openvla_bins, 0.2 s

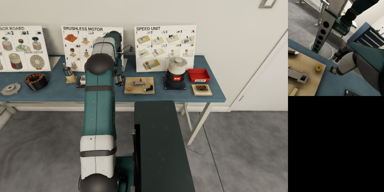R -129 -84 816, 14 66 74, -13 75 -65, 26, tips 15 26 125, 23 67 125, 7 67 125. Base. Head -92 48. Camera 641, 0 -67 -74

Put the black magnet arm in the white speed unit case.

128 128 128 128 128 128 69 128 128 128 128 128 128 128 128 128 79 127 137 128 128
